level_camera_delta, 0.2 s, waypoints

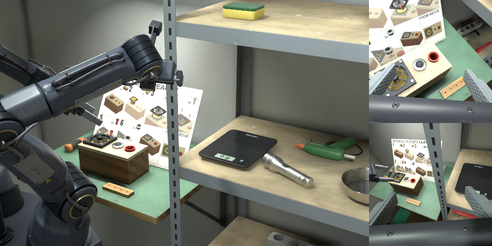R -78 395 1215, 7 50 87, 99 9 -13, 110. L -306 636 1585, 71 66 26, 35 -1 -94, 110. Base. Camera 876, -1 39 92, 100 2 0

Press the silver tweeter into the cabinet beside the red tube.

done
